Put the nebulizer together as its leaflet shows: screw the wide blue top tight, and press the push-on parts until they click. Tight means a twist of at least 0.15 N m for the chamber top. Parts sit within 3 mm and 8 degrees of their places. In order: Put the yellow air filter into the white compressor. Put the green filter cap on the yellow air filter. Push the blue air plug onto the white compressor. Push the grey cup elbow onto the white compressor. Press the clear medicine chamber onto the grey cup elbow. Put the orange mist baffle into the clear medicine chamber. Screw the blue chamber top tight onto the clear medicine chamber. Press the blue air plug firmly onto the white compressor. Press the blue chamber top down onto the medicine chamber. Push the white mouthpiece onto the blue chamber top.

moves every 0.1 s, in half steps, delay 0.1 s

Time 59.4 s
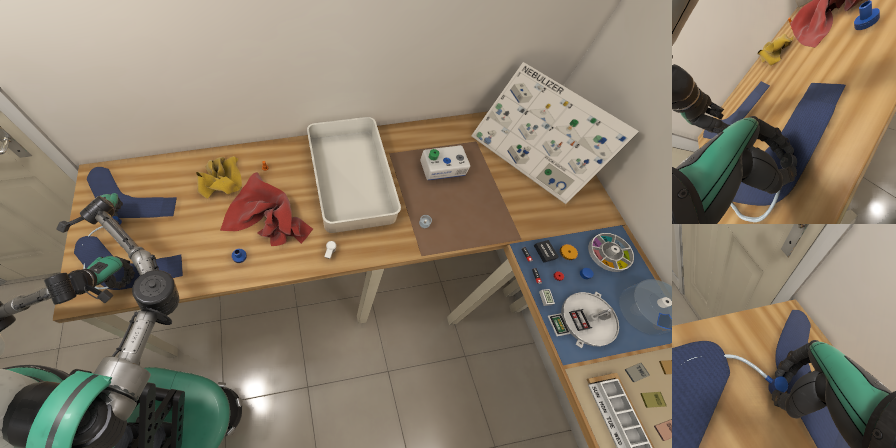C561 R321778409500600500445500584019t515529624i524562625m506562625r490543556l478542551e394728329 L344779357500600500471500404018t516471624i524439626m506437626r490458556l478458551e260769323

Rt500499500i500502500m500502500 Lt500501500i500498500m500498500
Rt500499500i500503500m500503500 L500498500t499501500i500498500m500497500
R500494498t500498500i500503500m500503500 L500494500t500502500i500497500m500497500
R500482498t500492500i500509500m500508500r500499504l500499501 L500476500t499508500i499490500m500492500r500500503l501502502
R504470501500502500500t500498500i500503500m500502500l501498505 L498460498500502500500t500501500i499497500m500499500r500501504l501503503
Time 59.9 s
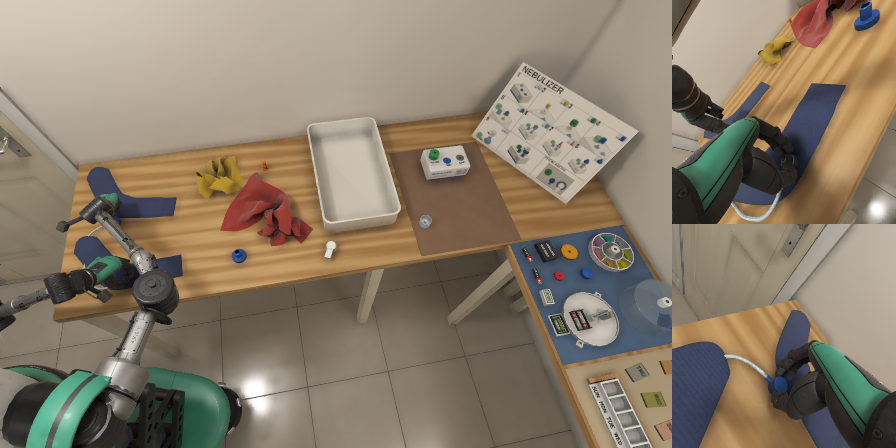C561 R321777409500600500445500584027t515525624i524567625m506567625r490543556l478541551e394728329 L343777357500600500471500404026t515475625i524434626m506432626r490458557l478459551e261769324

R521464502500506500500t500494500i500507500m500506500r500498507l500499504 L479454496500512500500t500505500i499494500m500495500r500503505l500502505
R543462502500510500500t500497500m500504500l500499503 L456458496500524500500t500504499i500495499m500496499r500501506
R569470497500516500500r500500503l500500502e559484491 L431474503498540500500t500504499l500500503
R585482488500520500500r500500502e576488481 L415486512498552500500t500502500i500497500r500499503
R586490473500522500500r500500502l500500502e583494474 L413494525498556500500r500500502l501500502
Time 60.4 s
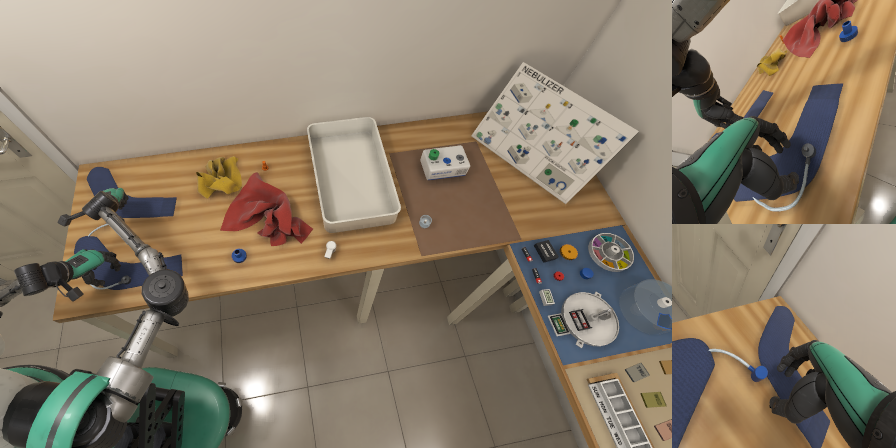C561 R334770408500600500455500589039t514520624i524574625m507574625r490541563l478540556e406724327 L331768358500600500446500416039t515480624i524426625m506426625r490459564l478461557e246765322

R580492460500522500500e580496470 L420496538498558500500
R571496447498522500500r500500502l500500502e575498467 L430498550498558500500l500500502
R562496441498524500500r500499501e568498464 L440496558500558500500r500500501
R550496433498524500500l501500501e560496464 L450498567500558500500l500500501
R539500427498522500500 L459500571500558500500
